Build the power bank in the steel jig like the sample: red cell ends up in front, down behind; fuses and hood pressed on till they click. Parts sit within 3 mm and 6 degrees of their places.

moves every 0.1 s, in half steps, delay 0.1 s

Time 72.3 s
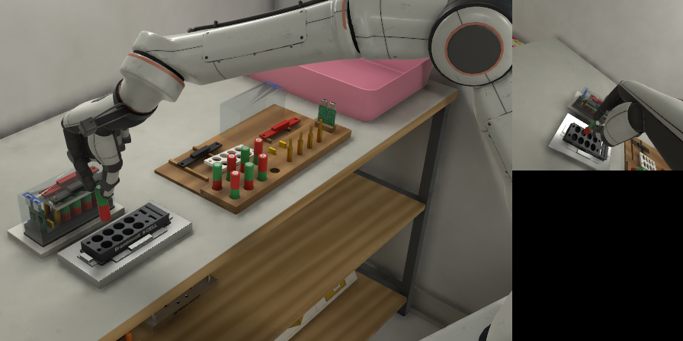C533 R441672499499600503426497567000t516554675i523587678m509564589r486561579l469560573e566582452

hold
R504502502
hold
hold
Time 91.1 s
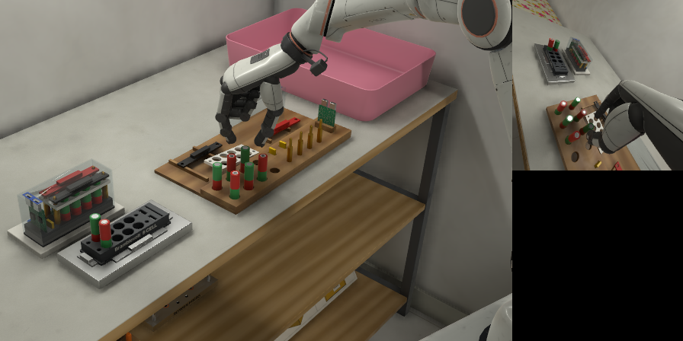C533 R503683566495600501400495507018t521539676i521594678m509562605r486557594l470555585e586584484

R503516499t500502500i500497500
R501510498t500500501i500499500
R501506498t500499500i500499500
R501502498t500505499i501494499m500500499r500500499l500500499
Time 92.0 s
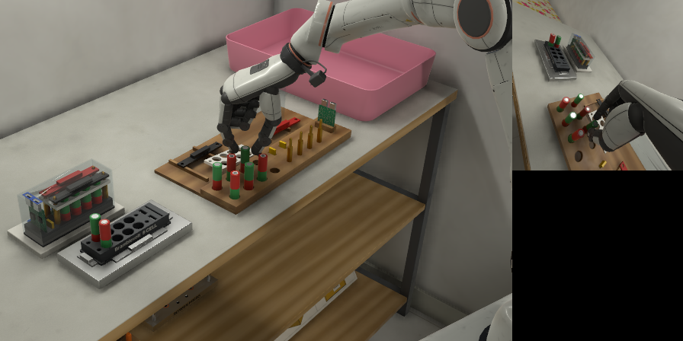C533 R503687565495600501400495507010t522544676i523589678m508562605r486557594l470555585e585585484

Rt500503501
Rt500503500i500496500
Rt500504500i501495500
Rt500505500i501495500
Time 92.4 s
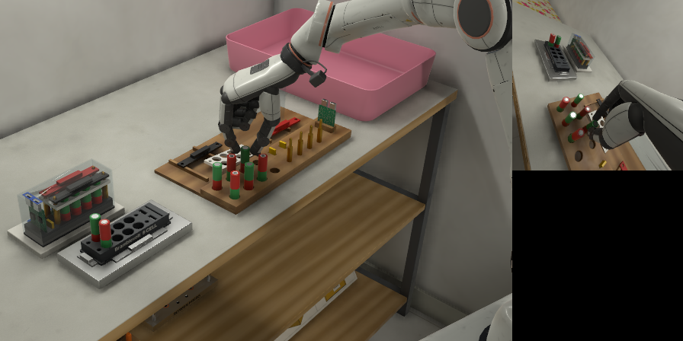C533 R503687565495600501400495507005t522547677i523584678m508562605r486557594l470555585e585585484

Rt500501499i500498499
Rt500505498i499494498m501500498r500500498l501500498
Rt501510496i501490496m501499495r500500496l501500496
Rt501513496i501489496r500500496
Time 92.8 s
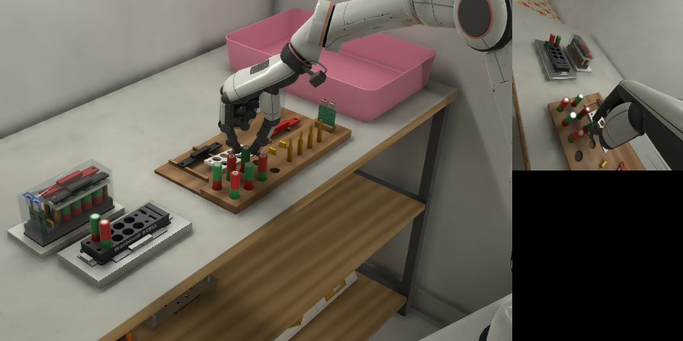C533 R503687565495600501400495507003t521548676i522583678m509562603r486557592l470555583e585585484

Rt501512497i502489496m500500495r500500496l501501496
Rm500500495r500500496l501501496
Rr500500496
Rm500500496r500501496l500501497
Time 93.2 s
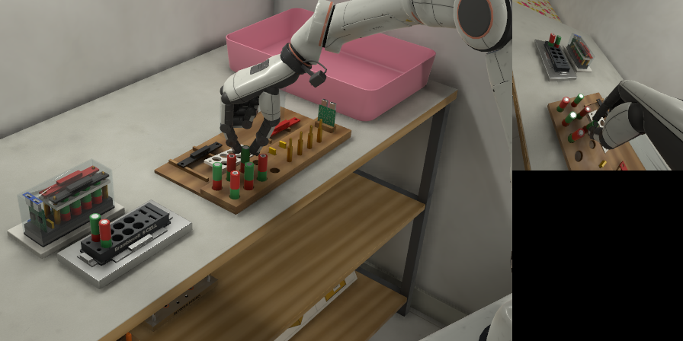C533 R503687565495600501400495507002t521548676i523582678m509561597r486557587l470556578e585585484

Rm500500496r500501496l500501497
hold
R501488498m500500496r499501496l500501497
R501476498
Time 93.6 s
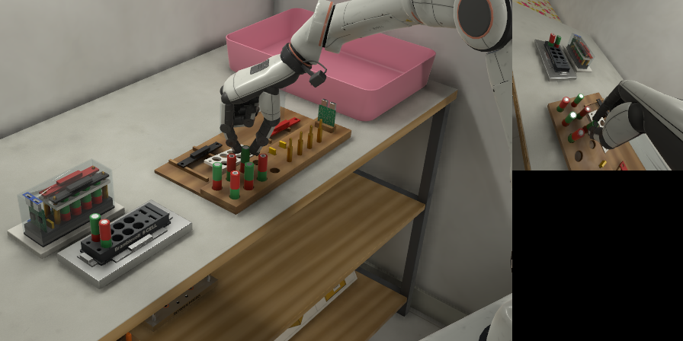C533 R503687565495600501400495507003t521548676i523582678m510562593r486558582l470558575e585585484

R501456498m500501497r499502498l500501498
R501438498
R493422490m500502498r500502499l500501499
R481414478500502500500
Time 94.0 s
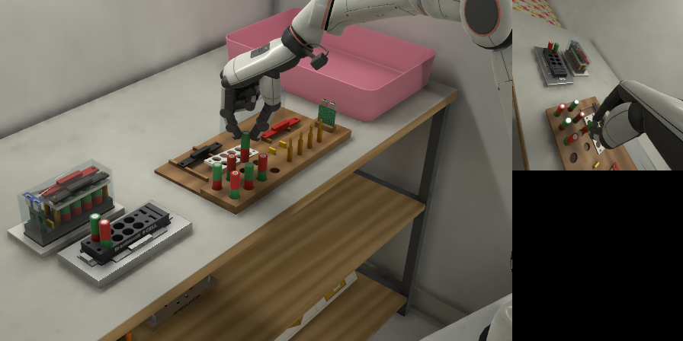C533 R502674565495600501400495507003t521548676i523582678m510563590r486559580l469559573e587582481

R464422459500506500500r500502499
R445436442500508500500
R434454433500508500500
R433466430500508500500
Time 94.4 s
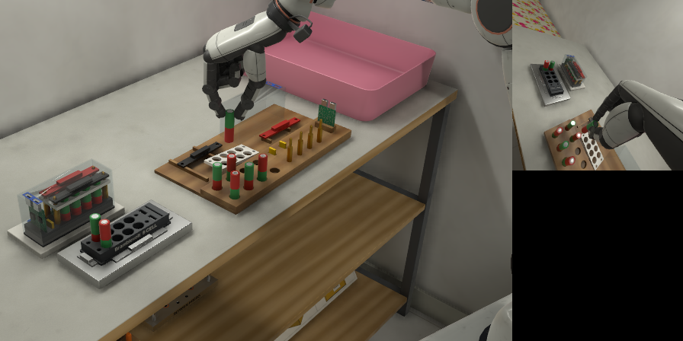C533 R491660554495600501401495513004t521548676i523582678m510564589r486561580l469559572e587578472

R431476425500510500500
R427482423500510500500
R427490423499510502500
R429494424499510502500
